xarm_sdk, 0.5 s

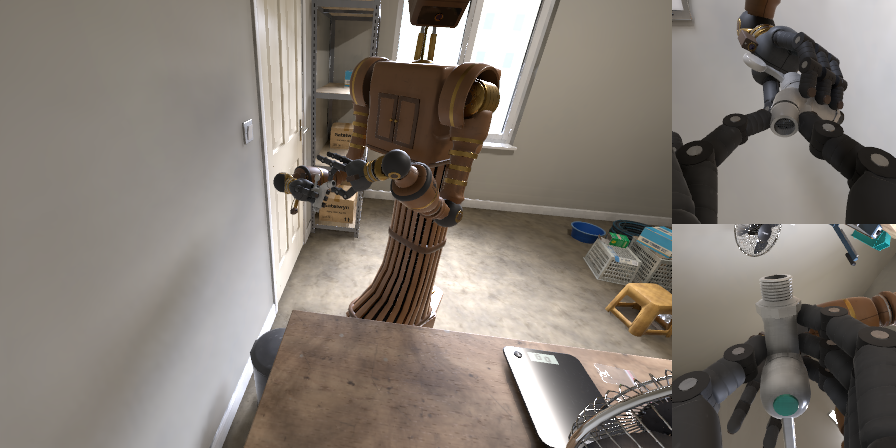R 497 22 1078, -3 99 12, -88 3 -47, 18, tips 0 -20 145, 23 16 147, 0 16 147, -23 16 147. L 472 61 1133, 22 -85 -47, -8 47 -88, 17, tips 0 19 144, 23 -90 139, 0 -16 145, -23 -88 141. Camera 1022 770 1491, -55 -68 -49, -79 61 4
right.set_servo_cartesian([496.5, 22.1, 1078.2, -75.9, 60.9, 14.4])
right.set_gripper_position(121)
right.move_thumb(0.0, -19.5, 144.6)
right.move_index(23.0, 16.4, 147.1)
right.move_middle(0.0, 16.2, 147.0)
right.move_ring(-23.0, 16.1, 146.7)
left.set_servo_cartesian([471.8, 61.2, 1132.8, -118.4, 2.1, -166.7])
left.set_gripper_position(113)
left.move_thumb(0.0, 18.6, 144.2)
left.move_index(23.0, -90.2, 138.8)
left.move_middle(0.0, -15.9, 145.2)
left.move_ring(-23.0, -88.1, 140.6)

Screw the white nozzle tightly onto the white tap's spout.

right.set_servo_cartesian([493.7, 21.2, 1077.0, -76.2, 66.1, 17.1])
right.set_gripper_position(22)
right.move_thumb(0.0, 3.0, 134.5)
right.move_index(23.0, 1.4, 141.1)
right.move_middle(0.0, 1.2, 141.0)
right.move_ring(-23.0, 2.3, 141.1)
left.set_servo_cartesian([471.1, 61.1, 1132.5, -138.1, 50.7, -206.1])
left.set_gripper_position(13)
left.move_thumb(0.0, 0.9, 137.2)
left.move_index(23.0, -81.4, 144.3)
left.move_middle(0.0, 9.1, 133.2)
left.move_ring(-23.0, -85.4, 141.3)
